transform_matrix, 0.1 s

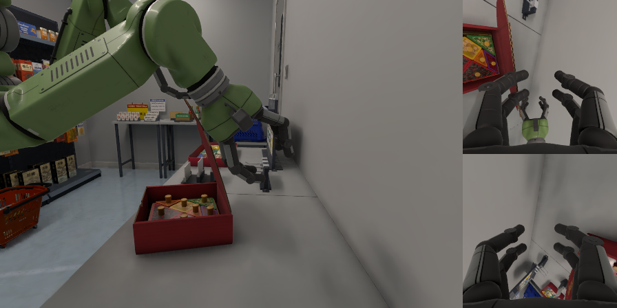R 728 -138 975, 63 22 -74, -75 -5 -66, 48, tips 18 -32 147, 18 32 147, -18 32 147, -18 -32 147. L 602 49 1107, 74 5 -67, 67 5 74, 41, tips 18 31 147, 18 -26 146, -18 -26 146, -18 31 147. Base. Camera 609 -551 1083, 13 97 -23, 99 -13 1
right matrix: 0.184 -0.751 0.634 0.728 -0.974 -0.054 0.219 -0.138 -0.130 -0.658 -0.741 0.975; gripper: 0.048; thumb: 0.018 -0.032 0.147; index: 0.018 0.032 0.147; middle: -0.018 0.032 0.147; ring: -0.018 -0.032 0.147
left matrix: -0.073 0.667 0.741 0.602 0.997 0.053 0.051 0.049 -0.005 0.743 -0.669 1.107; gripper: 0.041; thumb: 0.018 0.031 0.147; index: 0.018 -0.026 0.146; middle: -0.018 -0.026 0.146; ring: -0.018 0.031 0.147
base: 0.000 0.000 0.000

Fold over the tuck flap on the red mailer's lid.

right matrix: 0.184 -0.752 0.633 0.730 -0.974 -0.054 0.218 -0.138 -0.130 -0.657 -0.743 0.974
left matrix: -0.074 0.667 0.742 0.602 0.997 0.052 0.053 0.048 -0.003 0.743 -0.669 1.075; gripper: 0.050; index: 0.018 -0.036 0.148; middle: -0.018 -0.036 0.148
